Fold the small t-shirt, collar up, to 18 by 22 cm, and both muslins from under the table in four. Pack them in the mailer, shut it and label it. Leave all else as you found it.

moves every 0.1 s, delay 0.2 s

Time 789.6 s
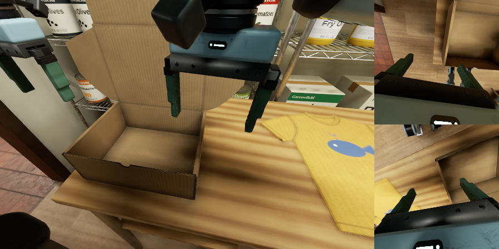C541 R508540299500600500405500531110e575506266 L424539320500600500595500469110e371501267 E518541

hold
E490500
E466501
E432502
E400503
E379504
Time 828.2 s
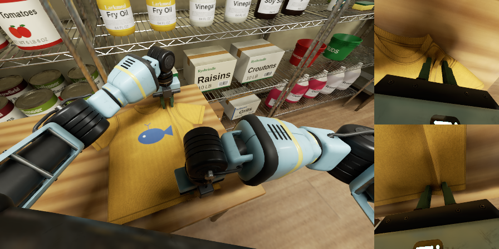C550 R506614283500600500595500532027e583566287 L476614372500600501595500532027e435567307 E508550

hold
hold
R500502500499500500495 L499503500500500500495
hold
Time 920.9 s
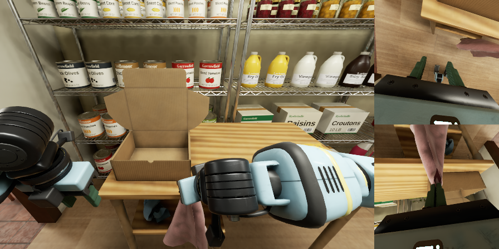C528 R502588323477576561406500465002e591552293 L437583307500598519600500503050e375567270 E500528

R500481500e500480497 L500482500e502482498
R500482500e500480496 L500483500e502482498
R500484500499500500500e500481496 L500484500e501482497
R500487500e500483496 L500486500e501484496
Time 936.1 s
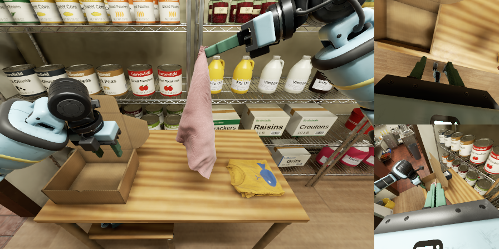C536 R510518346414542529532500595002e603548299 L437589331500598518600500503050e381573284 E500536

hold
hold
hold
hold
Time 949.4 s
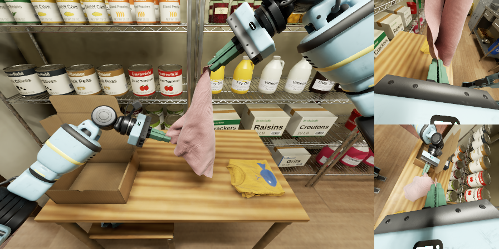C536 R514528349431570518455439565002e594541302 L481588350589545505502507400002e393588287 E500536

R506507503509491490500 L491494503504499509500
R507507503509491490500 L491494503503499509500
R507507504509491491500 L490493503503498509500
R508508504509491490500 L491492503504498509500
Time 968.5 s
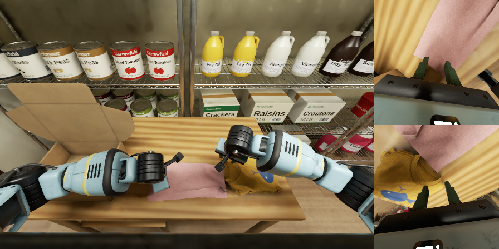C544 R541637339508595530414491551040e604589286 L473639320498594535538533414040e399592287 E500544

R495500503497517506500 L504500496498494497500
R494500503498517506500 L503500497497494497500
R494500502498517506500 L503500497497494498500
R494500502497517506500 L504501497498494498503
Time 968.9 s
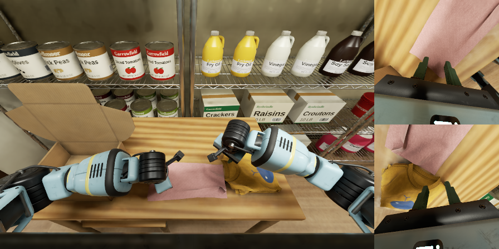C544 R538637340506597524431487571040e600591287 L475639318499595532546529416040e400593287 E500544

R493500503497517507500e491509499 L504500497498494498500
R493500503498517506500 L503500497497494497500
R493500502498517505500 L504500497497494497500
R494500502498518504500 L504500497498493498500
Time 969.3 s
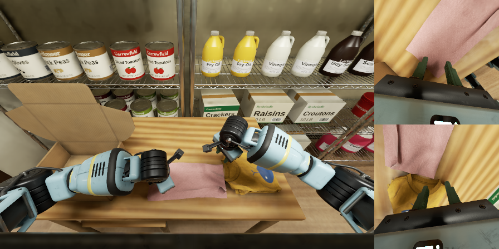C544 R536637341502598519453484587040e597595287 L476639317499596528554524420043e402595287 E500544

R494500502497518503500 L504500497498492498500
R495500502498517502500 L504501497499491498500
R496500501499510501500 L502501498499494499500
hold
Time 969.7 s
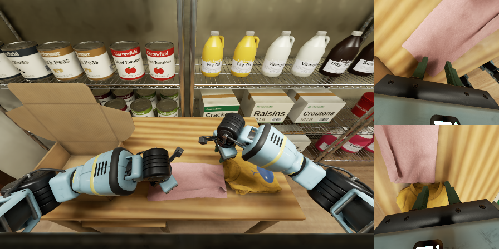C544 R533637342502599515479486597040e592596288 L478639315500597525564519425043e404597286 E500544

hold
R500500500500500500500
R500500500500501500500 L501500500500499500500
R497501501499507500500e496498503 L503500499500496499500
R494501502498514501500e494495507 L504501498499492498500
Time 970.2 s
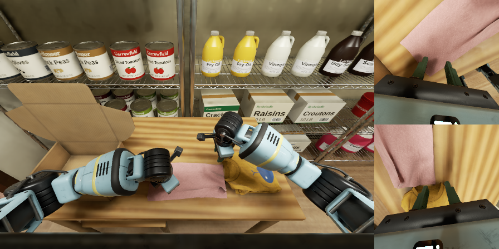C544 R532637342502599514485486598040e592597288 L478639315499597524567518428043e405598286 E500544

R493501502497518501500e491496507 L505502497499490498500e506503500
R493502502497519501500e491497507 L506503496498490498500
R492501502498519501500e492495507 L507502497498490498500
R492502502498518501500e491497505 L507503496498490498500
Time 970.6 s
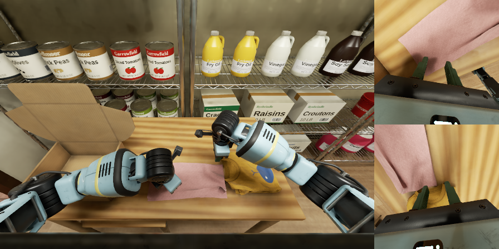C544 R530637342504599510506489599040e588595291 L480640314499597523575516436043e407599286 E500544

R492502502498518501500e489500503 L507502497499490498500
R491503501497518502500e489499504 L507502497499490498500
R491503501497518501500e491496506 L507503497499490498500
R490502502498518501500e490497506 L508503497498490498500
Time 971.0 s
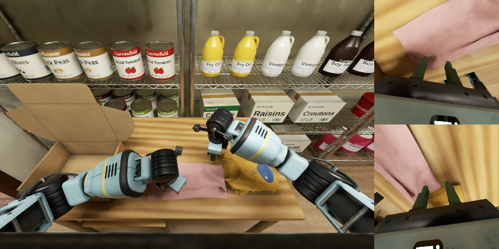C544 R527638344504600506533493594040e584594293 L483641313499598520584512447043e411602285 E500544

R489503502498518501500e488502503 L508503496498490498500
R490503502498518501500 L508503497499490498500
R489503502497518501500 L508503497499490497500
R489503501497518502500 L508502498498490497500
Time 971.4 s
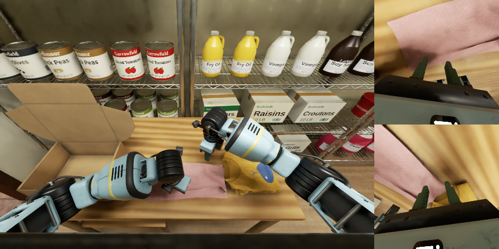C544 R522639344504600501557497582040e579594295 L486642311498598518591508461043e415605284 E500544

R488503501498518501500e489500502 L508503498498490498500
R488503501498518501500e490496504 L509503498499490498500
R487503501498519501500e489497504 L508503498499490498500
R486504501498518501500 L508502498499491498500
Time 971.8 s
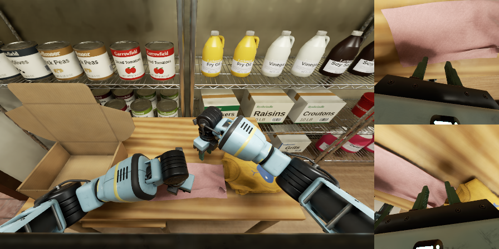C544 R517641345502600497577500564040e573594296 L490643310500599515597504475043e419608282 E500544

R483504499497518500500 L509503498499492499500
R480503498497518499500 L510502499499494499500
R477504496498518498500 L510502499499494499500
R476505494498518498500 L510502500500494499500
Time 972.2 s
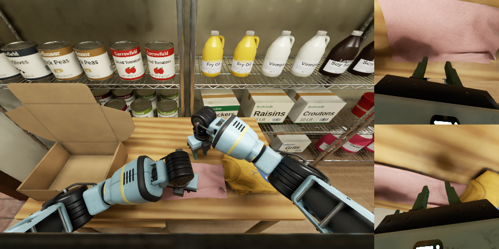C544 R511642344500600493592503540040e566594297 L494645310500599514599502487043e423610282 E500544

R477506493498518498500 L509502500500494499500
R481508495498518498500 L508504499499494499500
R488513497498515499500 L505509499499495499500
R494518498498511500500 L502515500500497500500
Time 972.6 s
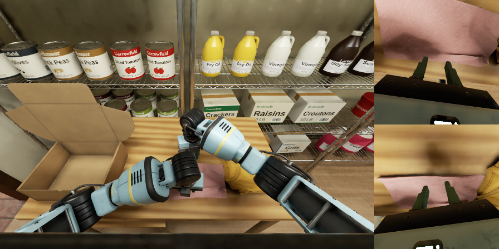C544 R501644342501599490599501514040e556595296 L498645310500599513600500496043e427611281 E500544

R498522499499506500500 L500520500
R499521500 L500521500500499500500
R500514500 L500514500
hold
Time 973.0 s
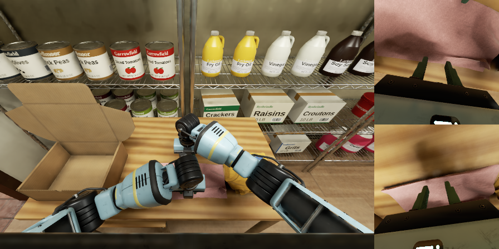C544 R499652341500599487600500500040e553597294 L499652309500599512600500500043e427613278 E500544

hold
L500500500
hold
R500502500 L500502500
R500503500 L500503500
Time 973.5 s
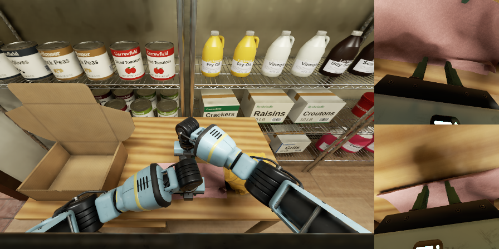C544 R499655341500599487600500500040e553597294 L499655309500599512600500501043e427613278 E500544

R500504499 L500504500
R500504499 L500503501
R500504500 L500503501
R500504500 L500503500
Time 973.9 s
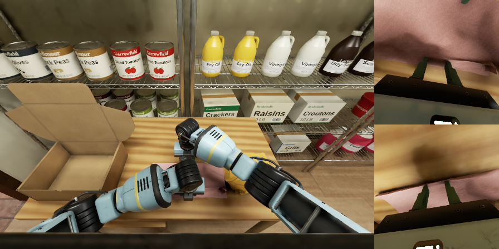C544 R499656341500599487600500501040e553598294 L499656310500599512600500501043e427614277 E500544

R500504500 L500504500
R500504499 L500504500
R500504499 L500504500500500500497
R500504499 L500504500
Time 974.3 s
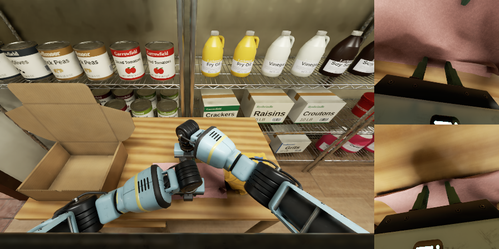C544 R499658341500599487600500500040e553598294 L499658310500599512600500501043e427614277 E500544

R500505499 L500504500
R500505499500500500500
hold
hold
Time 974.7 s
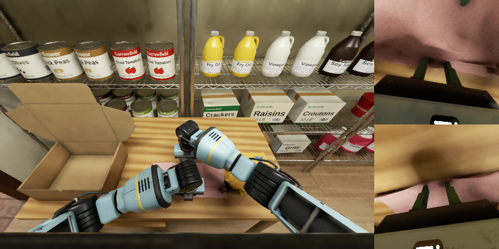C544 R499658341500599488600500501040e553598294 L499658310500599512600500501041e427614277 E500544

hold
R500504499499500500495 L500504500500500500495
R500503500 L500503500
hold
hold
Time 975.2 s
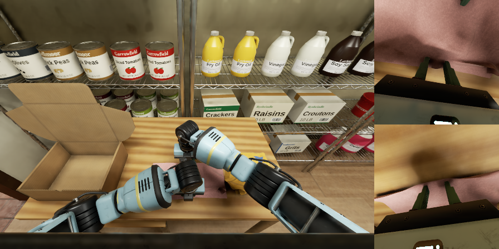C544 R498658341500599488600500501036e552598294 L499658310500599512600500501036e428614277 E500544

R501503500500500500494 L500503500500500500493
hold
hold
hold
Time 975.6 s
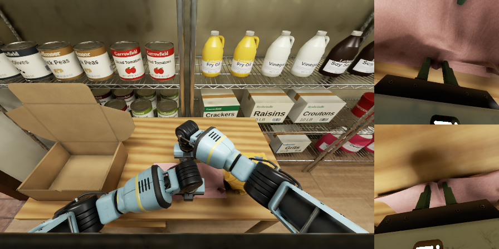C544 R498658341500599488600500501030e553598294 L499658310500599513600500501030e428614277 E500544

R501503500500500500493 L500503500500500500494
hold
R500504499
hold
R501504499499500500494 L499504500500500500493
hold
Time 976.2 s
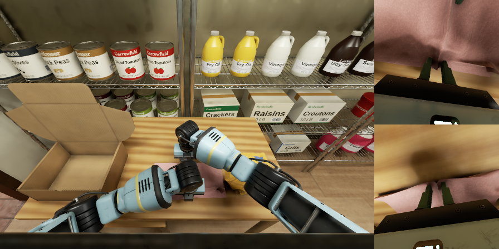C544 R498658341500599488600500501023e553598294 L499658310500599513600500501024e428614277 E500544

R501504500
hold
R501504500500500500494 L499503500499500500494
hold
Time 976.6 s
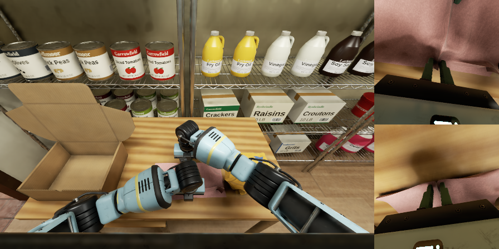C544 R498658341500599488600500501018e553598294 L499658310500599513600500501018e428614277 E500544

L499504501
hold
R500504500499500500495 L499503500500500500496
hold
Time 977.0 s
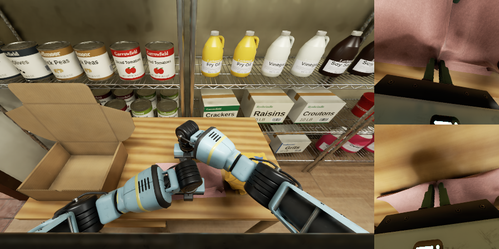C544 R498658341500599488600500501012e553598294 L499658310500599512600500501012e428614277 E500544

R500504499 L500504500500500500497
hold
R500503499500500500500 L499504500
hold
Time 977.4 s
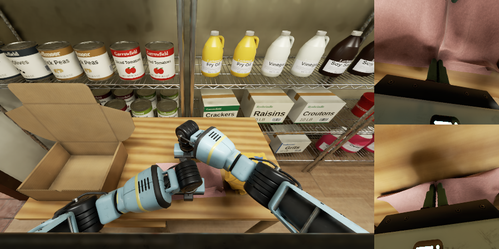C544 R499658341500599488600500501006e553598294 L499658310500599512600500501002e427614277 E500544

R500504500
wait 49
L498503500
R500503499 L498502500
R500502499 L499501500
R500501500
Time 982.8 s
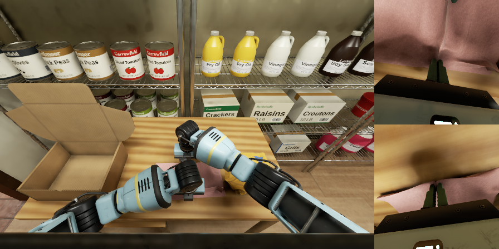C544 R498658341500599488600500501006e553598294 L499658310500599512600500501002e427614277 E500544

R500500500 L499500500
R500500499500500500495 L499499500
hold
hold
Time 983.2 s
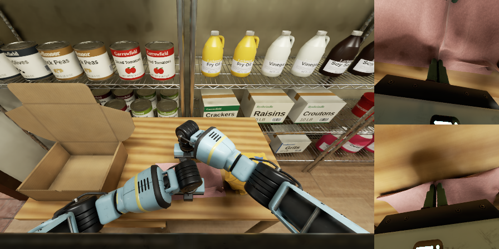C544 R498658341500599488600500501004e553598293 L499657310500599512600500501002e427614277 E500544

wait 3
R500500500
hold
hold
R500501500 L500501499
hold
L500501500
hold
R500500500 L500500500
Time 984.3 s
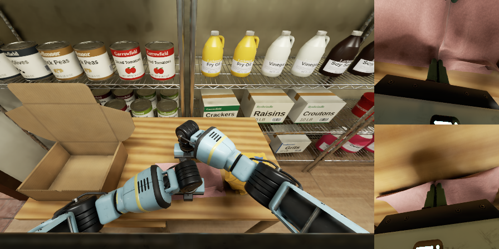C544 R499658341500599488600500501003e553598294 L499658310500599512600500501002e427614277 E500544

R500495500 L500496500
R500489500 L500490499
R500483500 L500483499
R500479500 L500479499
R501476500499501500500 L500477500500501501500
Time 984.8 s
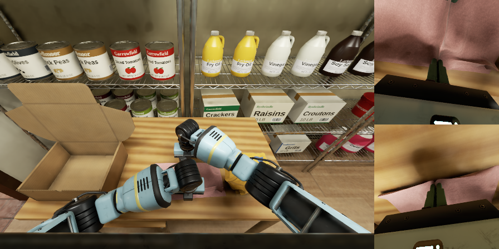C544 R499655341500599488600500501003e554597294 L499655310500599512600500501002e427613278 E500544

R501475500499502500500 L499476501500502501500e500488514
R501474502500502500500 L499475502500502500500e496482520
R501473503500502500500e507485510 L499474503500502500500e495479521
R502474503499503500500e509481512 L499474503499503500500e497478520
